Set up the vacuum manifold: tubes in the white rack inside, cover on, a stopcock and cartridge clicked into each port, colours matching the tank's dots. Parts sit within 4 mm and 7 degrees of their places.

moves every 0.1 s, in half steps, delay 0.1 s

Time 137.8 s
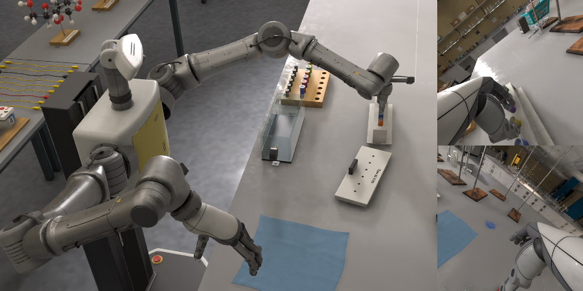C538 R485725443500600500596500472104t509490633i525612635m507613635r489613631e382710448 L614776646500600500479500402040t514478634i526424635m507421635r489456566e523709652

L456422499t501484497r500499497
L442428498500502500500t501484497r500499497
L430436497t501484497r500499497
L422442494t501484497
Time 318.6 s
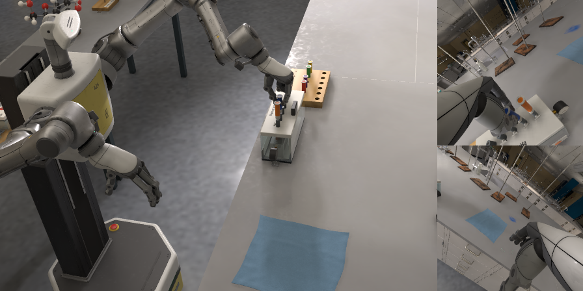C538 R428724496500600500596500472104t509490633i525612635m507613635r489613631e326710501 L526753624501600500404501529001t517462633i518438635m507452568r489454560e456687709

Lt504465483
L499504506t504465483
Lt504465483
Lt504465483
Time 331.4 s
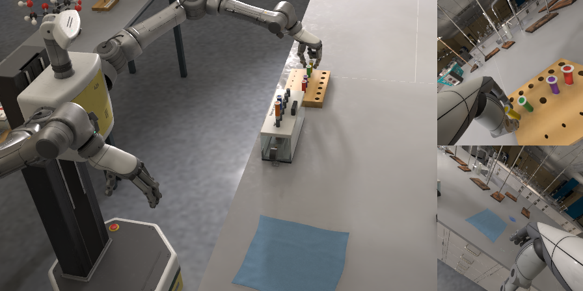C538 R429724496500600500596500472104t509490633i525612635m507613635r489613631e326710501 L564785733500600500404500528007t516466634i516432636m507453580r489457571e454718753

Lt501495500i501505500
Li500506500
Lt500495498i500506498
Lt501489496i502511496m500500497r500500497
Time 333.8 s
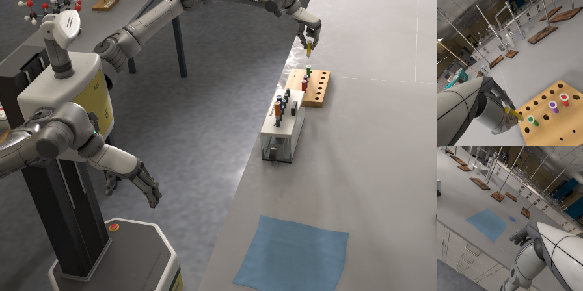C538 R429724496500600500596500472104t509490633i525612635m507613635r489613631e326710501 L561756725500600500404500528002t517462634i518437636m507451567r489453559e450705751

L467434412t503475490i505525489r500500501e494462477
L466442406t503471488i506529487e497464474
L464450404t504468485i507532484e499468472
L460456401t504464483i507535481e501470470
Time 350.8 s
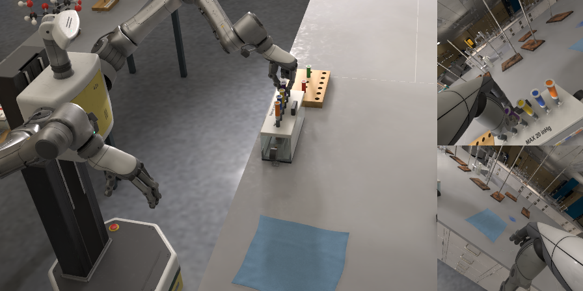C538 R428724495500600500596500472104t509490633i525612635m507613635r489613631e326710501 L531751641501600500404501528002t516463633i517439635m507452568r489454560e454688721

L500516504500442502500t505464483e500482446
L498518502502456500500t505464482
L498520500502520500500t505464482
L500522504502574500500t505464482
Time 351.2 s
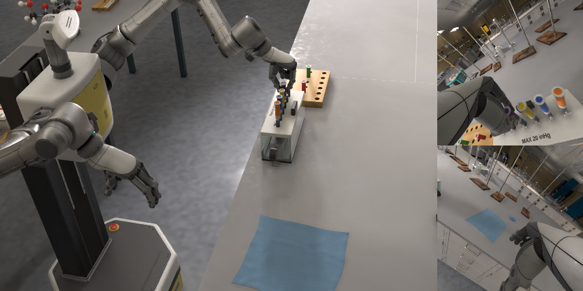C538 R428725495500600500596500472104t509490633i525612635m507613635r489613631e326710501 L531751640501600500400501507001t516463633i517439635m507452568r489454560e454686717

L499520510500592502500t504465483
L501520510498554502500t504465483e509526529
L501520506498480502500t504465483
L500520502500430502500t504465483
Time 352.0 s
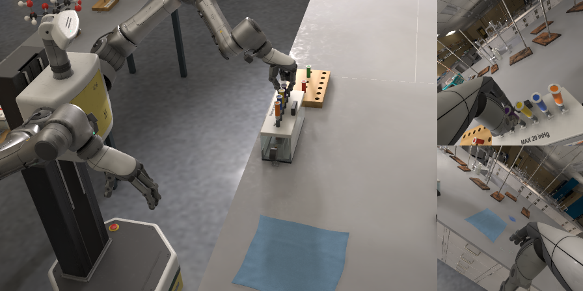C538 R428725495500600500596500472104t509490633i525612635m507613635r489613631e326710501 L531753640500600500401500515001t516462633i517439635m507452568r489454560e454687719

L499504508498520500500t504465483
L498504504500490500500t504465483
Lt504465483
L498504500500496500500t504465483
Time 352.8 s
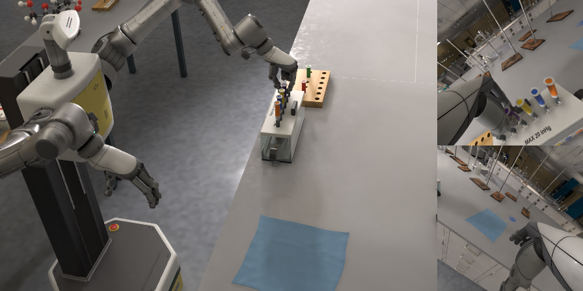C538 R428724496500600500596500472104t509490633i525612635m507613635r489613631e326710501 L531753641501600500404501528001t516463633i517439635m507452568r489454560e454688721

L498502502t502481493i504519492
Lt500501500i500501500
L498500504i499500500
Li498499500
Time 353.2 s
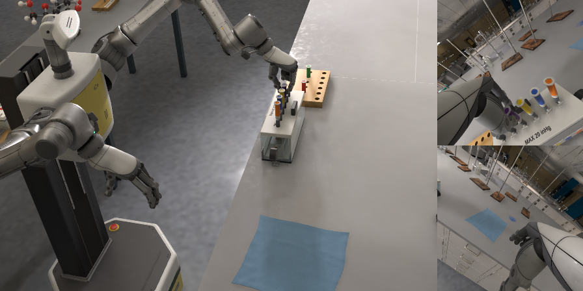C538 R428724495500600500596500472104t509490633i525612635m507613635r489613631e326710501 L531753641501600500404501528003t516464633i519438636m507452568r489454560e454688721

Lt500500499
Li500499499
Lt500504500i499495499m500500501r500500501
Lt498508500i498490499m500500502r500502505
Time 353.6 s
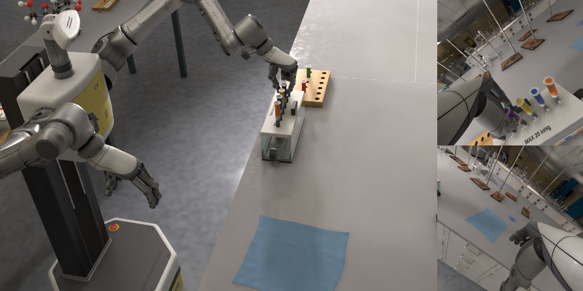C538 R428724495500600500596500472104t509490633i525612635m507613635r489613631e326710501 L531753641501600500404501528006t516466633i517435635m507452568r489454560e454688721

L498488502t499508501i499489500m500501508r500501506
L498470502t499504501i499494501m500501505r500501506
L499446506m500503505r500501506
L501424512m500501504r500501505e487478493
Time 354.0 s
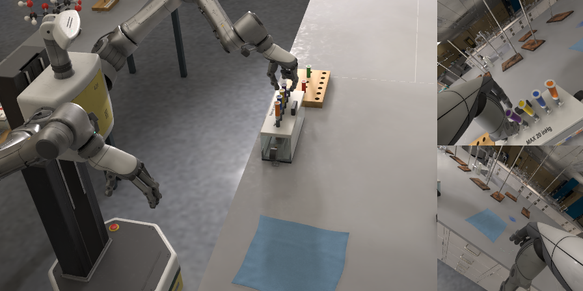C538 R429724495500600500596500472104t509490633i525612635m507613635r489613631e326710501 L531747641500600500404500528018t515473634i516425636m507453574r489456568e453686721

L509420529i500501500m500501504e484478500
L519432552
L526460577m500499502
L534486594500500502500
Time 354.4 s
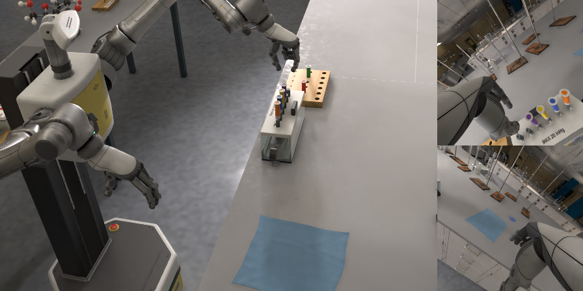C538 R428725495500600500596500472104t509490633i525612635m507613635r489613631e326710501 L535733650501600500404501528017t515473634i516426636m507454578r489456571e450683726

L538510600m500499502e500522542
L536526596e500524542
L532540594e502530542
L533548590e504534539
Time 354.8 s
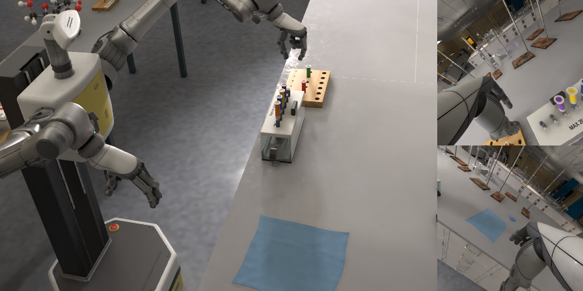C538 R429724496500600500596500472104t509490633i525612635m507613635r489613631e326710501 L543738671500600500404500528017t515473634i516426636m507454580r489456571e449689736

L531560586e506536535
L528568577
L525576571
L521582565
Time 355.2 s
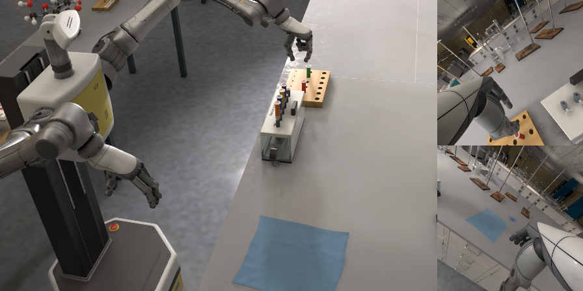C538 R429724496500600500596500472104t509490633i525612635m507613635r489613631e326710501 L549753687499600500404499528017t515473634i516426636m507454580r489456571e450696744

L518588554
L514596544e515538510
L509596529e516536504
L504590517e516534500
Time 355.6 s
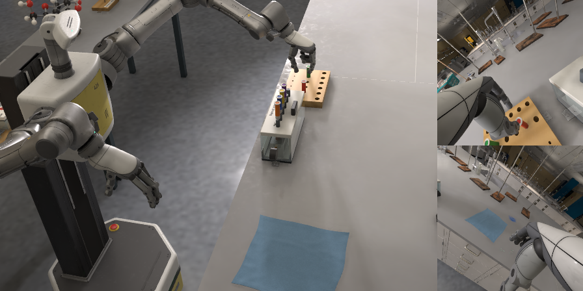C538 R429724496500600500596500472104t509490633i525612635m507613635r489613631e326710501 L553773696499600500404499528017t515473634i516426636m507454580r489456571e452705747

L501572508
L498548504
L496526502
hold
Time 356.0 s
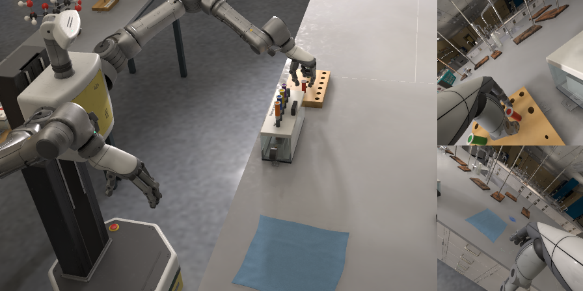C538 R429724496500600500596500472104t509490633i525612635m507613635r489613631e326710501 L553785697500600500404500528017t515473634i516426636m507454580r489456571e454709748

L498502502
hold
hold
hold
Lt500497500i500504500
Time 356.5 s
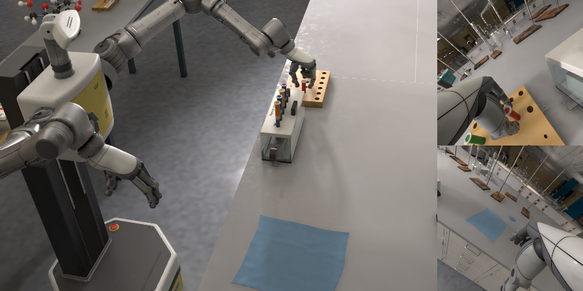C538 R429724496500600500596500472104t509490633i525612635m507613635r489613631e326710501 L553785697500600500404500528017t515473634i516426636m507454580r489456571e454709748

L498500502t501495500i500506500
Li500506500
Lt501496500i501506500
Lt501496500i501506500
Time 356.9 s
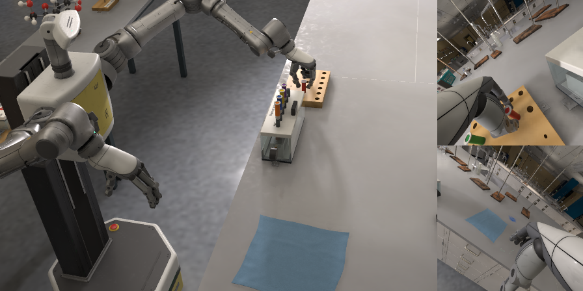C538 R429724496500600500596500472104t509490633i525612635m507613635r489613631e326710501 L553785697500600500404500528009t516468634i516432636m507454580r489456571e454709748

Li501506500
Lt501496500i501506500
Lt500501500i500502499
Lt501494498i501507497m499500499
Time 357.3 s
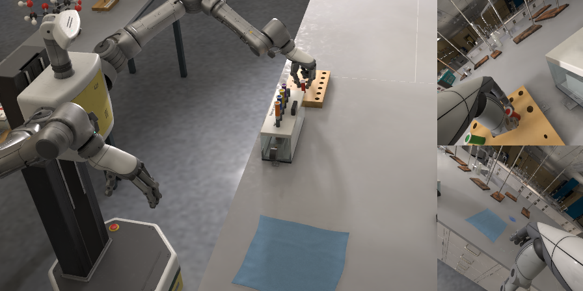C538 R429724496500600500596500472104t509490633i525612635m507613635r489613631e326710501 L553785697500600500404500528005t516466635i517437636m507453580r489456571e454709748

Lt501488496i502512495m500500497r500500497
L498498502t502480493i503518493m500500496
L498484502t503470488i505528487r500500497
L496464500t505464483i507535481m500500497r500500497
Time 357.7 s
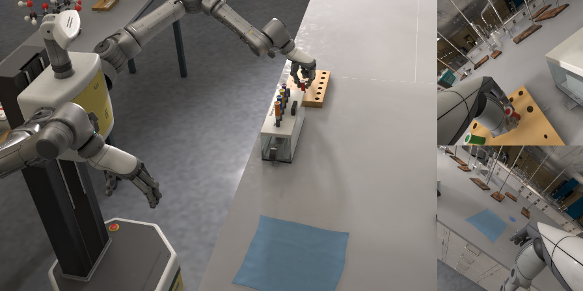C538 R429724496500600500596500472104t509490633i525612635m507613635r489613631e326710501 L553785697500600500404500528002t516464634i518438635m507453577r489456568e454709748

L494436495t504464483m500500497r500500497
L491416487t503471488i505528486m500500497r500500497e491468489
L487408474t502479492i504521491m500500497r500499497e492460483
L480408460t501482494i503518493m500500497r500499497e494462479
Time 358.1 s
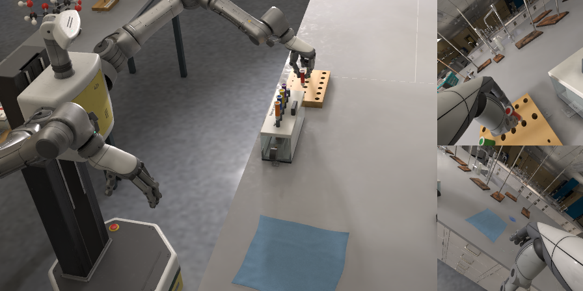C538 R428724496500600500596500472104t509490633i525612635m507613635r489613631e326710501 L552769695500600500404500528002t516463634i518439635m507453573r489456564e452703747

L475414447t501484495i502516494m500500497r500499497e495464475
L472420439t501484495m500500497r500499497e497464470
L469426430t502483495m500499497e498464466
L465434426t501483494r500499499e500466462
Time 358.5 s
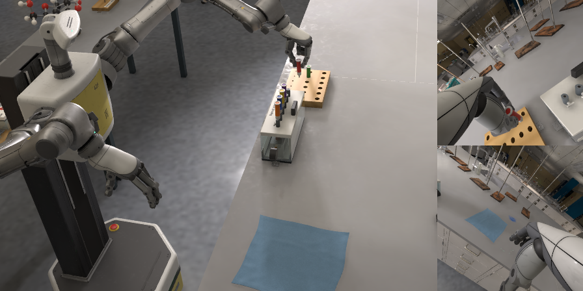C538 R429724496500600500596500472104t509490633i525612635m507613635r489613631e326710501 L547751681500600500404500528002t516464634i518438635m507453569r489454561e450694742

L464442422t501483494e502470458
L463450416t502480492i503521491m500499499r500499500e503470454
L461462413t502481493i503520492e505472450
L459476413t502480493i503521491e505478450
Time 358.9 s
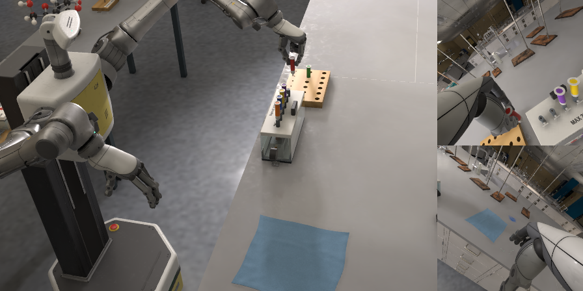C538 R429724496500600500596500472104t509490633i525612635m507613635r489613631e326710501 L539741663500600500404500528003t516463633i518438635m507451568r489453560e450687734

L464498426t502476491i504524489e509488457
L474518443t503473489i505528487e512498465
L485534468t503469486i506531484e512506479
L493536489t504471487i506530485
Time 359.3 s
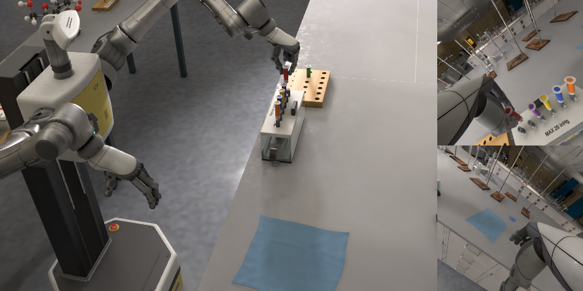C538 R428725495500600500596500472104t509490633i525612635m507613635r489613631e326710501 L533744650500600500404500528002t516463634i517439635m507451567r489453560e451686727

L496522500t502478492i504522490m500500499r500500499
Lt502485495i503517494
Lt502484495
Lt502484495
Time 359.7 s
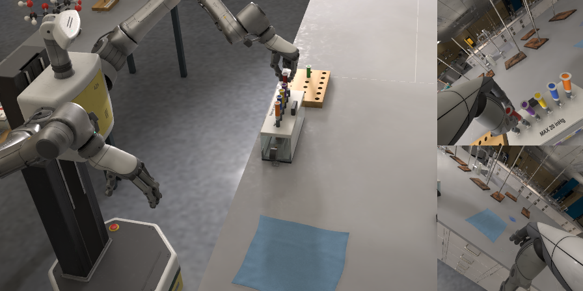C538 R428724496500600500596500472104t509490633i525612635m507613635r489613631e326710501 L533747650500600500404500528003t516463634i519438636m507451567r489453559e452687727

Lt502484495i502518493m500500501
Lt502484495i502517493r500500501
Lt502483494
Lt502483494
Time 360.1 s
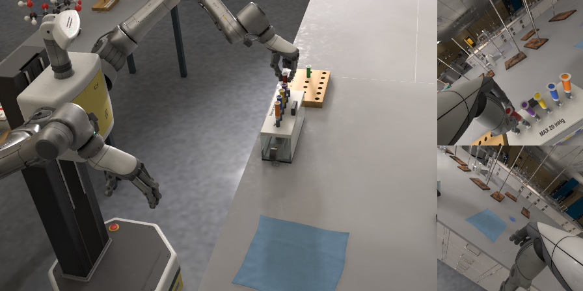C538 R428725495500600500596500472104t509490633i525612635m507613635r489613631e326710501 L533747650500600500404500528003t516464634i518438636m507451567r489453560e452687727

hold
hold
L500498504
L499498506
hold
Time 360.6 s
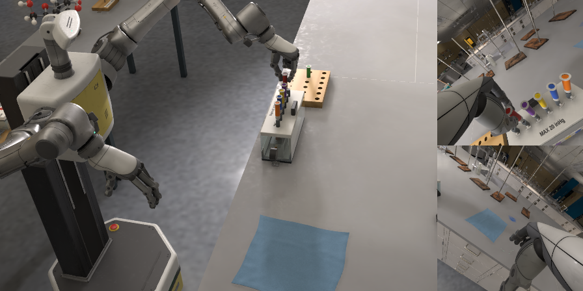C538 R428725495500600500596500472104t509490633i525612635m507613635r489613631e326710501 L533747650500600500404500528003t516464634i518438636m507451568r489453560e452687727

hold
hold
L500504504
L502510504
L502512504
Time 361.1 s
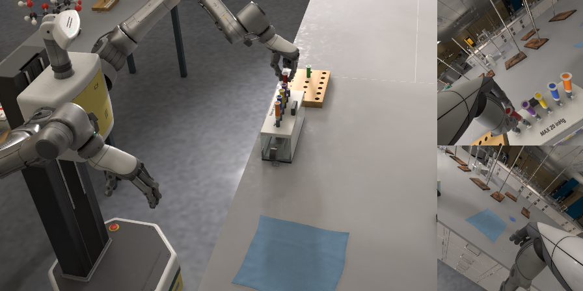C538 R428724495500600500596500472104t509490633i525612635m507613635r489613631e326710501 L533748650500600500404500528003t516464634i518438636m507451568r489453560e452687727

L500512504
L498512504
L498510504
L498510504
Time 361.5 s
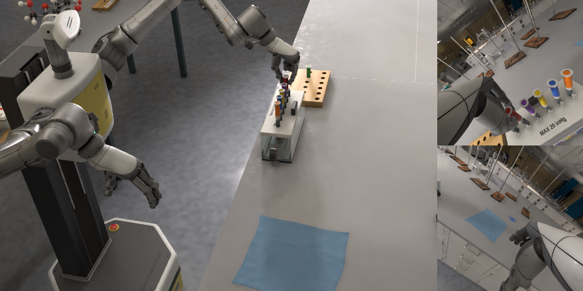C538 R428724495500600500596500472104t509490633i525612635m507613635r489613631e326710501 L534750650500600500404500528003t516464634i518438636m507451568r489453560e453688728

L498512504t503480493i502521491
Lt504476491i504524489
L500508504t504472489i505527487
L500508504t505469486i507530484
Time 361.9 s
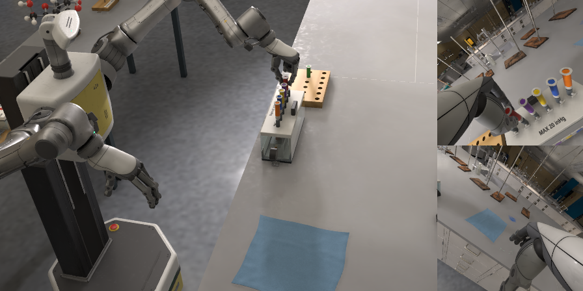C538 R428724495500600500596500472104t509490633i525612635m507613635r489613631e326710501 L534751650500600500404500528002t516463634i517439635m507451568r489453560e453689728

Lt505466484i507533482
Lt505464483i507535481
Lt505465483
L498508504500494500500t505465483
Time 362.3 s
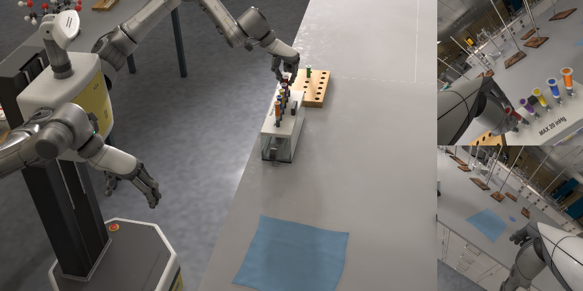C538 R428724495500600500596500472104t509490633i525612635m507613635r489613631e326710501 L534751650500600500404500528002t516463633i517439635m507451568r489453560e453689728

L498512504500462500500t505465483i507535480
L496516504502440500500t505465483e503482448
L498520502502486500500t505466483e504498480
L500520500502552500500t505466483e507524529
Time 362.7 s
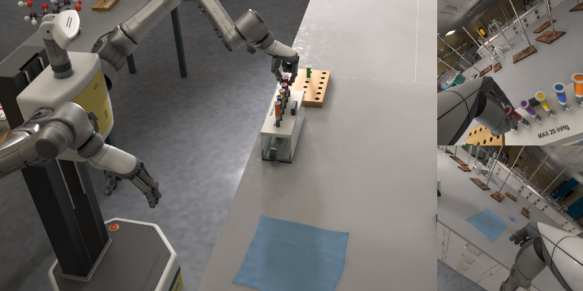C538 R428724496500600500596500472104t509490633i525612635m507613635r489613631e326710501 L534751651500600499400500505001t517462633i518438635m507451568r489453560e453686723

L501520506502586502500t505466483e511540549
L501516508500582502500t505466484e512538537
L499514506498518502500t505466484
L498514504500450502500t505466484
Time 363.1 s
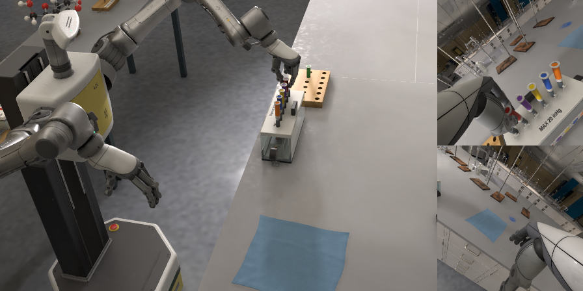C538 R428724496500600500596500472104t509490633i525612635m507613635r489613631e326710501 L534753650500600500414500551001t517462633i517438635m507451568r489453560e454691730

L496514502502422500500t505466483
L498514504502432500500t505465483e501478450
L498510504500496500500t505465483e501498490
L500508504500556500500t505465483e503522530
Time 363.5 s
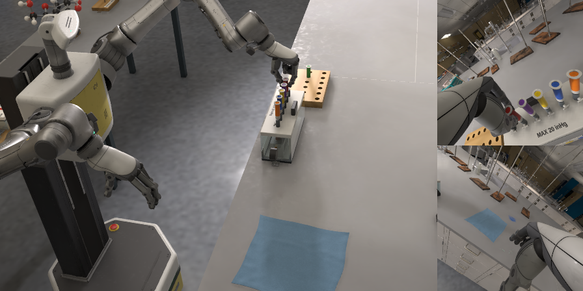C538 R428725495500600500596500472104t509490633i525612635m507613635r489613631e326710501 L534752650500600500401500510002t516463633i518439635m507451568r489453560e453687725

L499506506500544500500t505465483
L499506506500502500500t505465483
L498504502502486500500t505465483
Lt505465483
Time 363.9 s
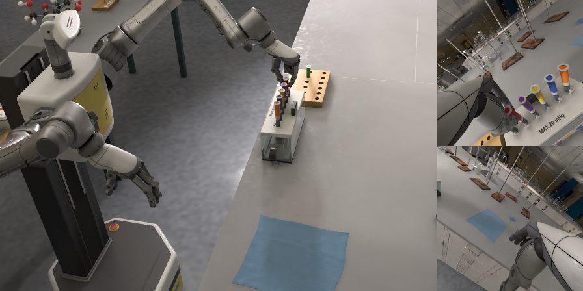C538 R428724496500600500596500472104t509490633i525612635m507613635r489613631e326710501 L534752650501600500405501530002t516463633i518439635m507451568r489453560e453688727

Lt505465483
Lt505465483
Lt505465483
Lt505465483
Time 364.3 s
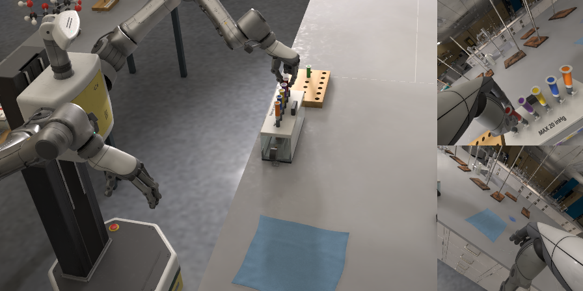C538 R428724495500600500596500472104t509490633i525612635m507613635r489613631e326710501 L534752650501600500404501528002t516463633i518439635m507451568r489453560e453688727

L498504502500500502500t504473489i505527487
Lt501490497i501510496
L498500504t500501500i500499500
hold
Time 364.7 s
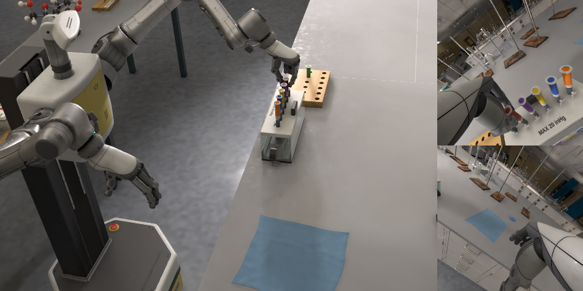C538 R428724495500600500596500472104t509490633i525612635m507613635r489613631e326710501 L534752650500600500404500528003t516463633i517438635m507451568r489453560e453688727

hold
Lt500500499i500500499
Lt500502500i500498500
Lt499506500i499492500m500501503r500501503
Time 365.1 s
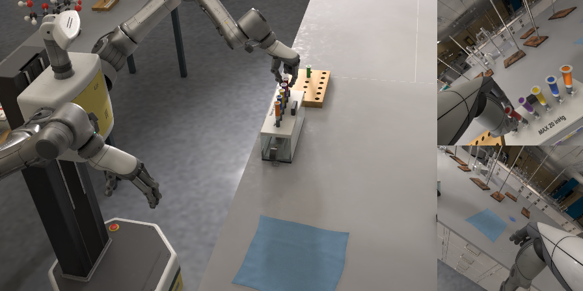C538 R428724495500600500596500472104t509490633i525612635m507613635r489613631e326710501 L534753650500600500404500528006t516465633i517436635m507451568r489453560e453688727

L498496502t498509501i499489500m500501504r500501506
L498478502t499506501i499492500m500501508
L498458504m500501504r500501506
L501436514r500502505
